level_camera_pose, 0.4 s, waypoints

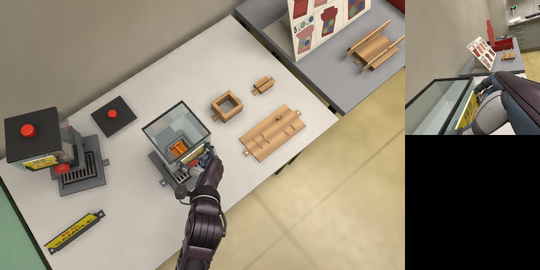R -24 728 240, -53 52 66, 78 0 63, 47, tips 13 -2 105, 12 78 106, 5 37 61, -8 34 54, -18 33 49. Base. Camera 1791, 0 93 37, 100 1 0
R494682310447552566578500563047t500500500i500500500m500500500r500500500l500500500 B500500500

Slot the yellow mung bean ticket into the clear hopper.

R494682310447552566578499563051t500496500i500504500
